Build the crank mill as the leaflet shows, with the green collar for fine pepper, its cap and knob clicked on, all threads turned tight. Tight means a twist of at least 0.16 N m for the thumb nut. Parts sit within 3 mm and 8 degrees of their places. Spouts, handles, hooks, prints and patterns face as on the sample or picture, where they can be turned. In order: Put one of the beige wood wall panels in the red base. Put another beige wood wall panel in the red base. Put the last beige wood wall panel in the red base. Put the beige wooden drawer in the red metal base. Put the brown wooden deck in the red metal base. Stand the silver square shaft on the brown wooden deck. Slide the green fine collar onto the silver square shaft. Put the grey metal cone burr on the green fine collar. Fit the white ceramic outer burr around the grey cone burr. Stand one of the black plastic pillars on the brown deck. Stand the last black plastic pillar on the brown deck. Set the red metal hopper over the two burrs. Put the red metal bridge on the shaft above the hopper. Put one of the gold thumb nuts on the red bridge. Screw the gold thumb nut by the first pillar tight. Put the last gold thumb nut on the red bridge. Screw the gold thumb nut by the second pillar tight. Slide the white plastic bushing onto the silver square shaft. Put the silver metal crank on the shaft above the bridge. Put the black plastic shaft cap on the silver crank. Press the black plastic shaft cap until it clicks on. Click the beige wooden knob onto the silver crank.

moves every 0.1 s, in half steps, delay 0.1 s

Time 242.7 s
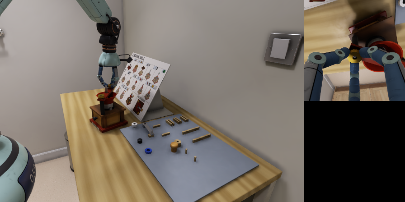C522 R453563452497600501474500403019t500483647i515509646m485509646e425448388

R500498500t501509496i486493493m512495495
R500494500500494500500t500503499i495497498m504498499
R500494500500478500500t500499500i501500500m499500500
R500496500500462500500t500497500i503501500m498502500
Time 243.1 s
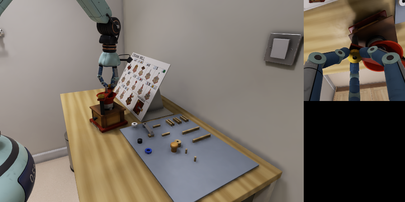C522 R453563452497600501475500403020t500482647i516509646m484509647e425448388

R500498500502444499500t500495499i504502499m496503499
R500498500504426501500t500494500i505503500m495504499
R500500500504410501500t500496500i504502500m496502499
R499500498504400499500i501501500m498501500
